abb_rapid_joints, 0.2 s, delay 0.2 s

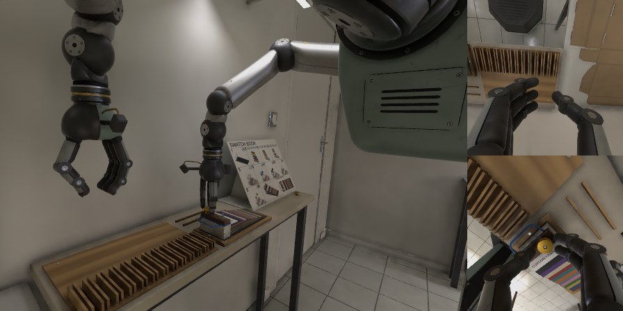R joints 105 0 -131 90 -49 15 -141, 511 3 909, -1 1 -100, 78 -62 -1, 31, tips 0 -25 145, 23 23 146, 0 23 147, -23 102 129. L joints 123 55 -128 112 -74 13 53, 484 334 1040, -1 0 -100, -1 100 0, 21, tips 0 20 144, 23 -19 147, 0 -19 147, -23 -18 146. Torso joints 802. Base. Camera 28 496 1166, 63 -77 -14, -77 -64 5
T_ROB_R: MoveAbsJ [105.3,-0.1,-131.0,90.2,-48.5,15.5,-141.1], vmax, fine, tool0;
T_ROB_R: g_MoveTo 30.6;
T_ROB_R: Set_thumb [0.0,-24.8,144.7];
T_ROB_R: Set_index [23.0,23.5,146.5];
T_ROB_R: Set_middle [0.0,23.4,146.8];
T_ROB_R: Set_ring [-23.0,102.2,129.3];
T_ROB_L: MoveAbsJ [122.9,55.1,-127.9,111.7,-74.0,13.4,53.1], vmax, fine, tool0;
T_ROB_L: g_MoveTo 21.4;
T_ROB_L: Set_thumb [0.0,20.2,144.4];
T_ROB_L: Set_index [23.0,-19.2,146.6];
T_ROB_L: Set_middle [0.0,-19.0,146.6];
T_ROB_L: Set_ring [-23.0,-18.5,146.2];
Set_torso [801.7];
Set_base [0.0,0.0,0.0];

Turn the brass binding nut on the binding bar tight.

T_ROB_R: MoveAbsJ [104.9,-0.2,-131.3,89.9,-48.3,15.3,-141.2], vmax, fine, tool0;
T_ROB_R: g_MoveTo 4.0;
T_ROB_R: Set_thumb [0.0,-14.8,143.7];
T_ROB_R: Set_index [23.0,14.0,145.5];
T_ROB_R: Set_middle [0.0,13.8,145.9];
T_ROB_R: Set_ring [-23.0,101.9,129.2];
T_ROB_L: g_MoveTo 21.6;
T_ROB_L: Set_thumb [0.0,20.3,144.3];
T_ROB_L: Set_index [23.0,-19.3,146.5];
T_ROB_L: Set_ring [-23.0,-18.1,146.1];
